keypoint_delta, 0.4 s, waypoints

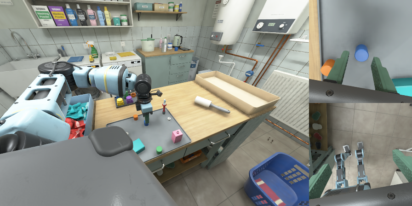R 327 128 -44, 0 100 0, 68 0 -73, 110. L -48 416 397, 0 100 0, 31 0 -95, 41. Base. Head 47 38. Camera 471, 0 62 79, 100 0 0

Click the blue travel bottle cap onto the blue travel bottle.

R500500500 L500529500500500496500502496 B500500500
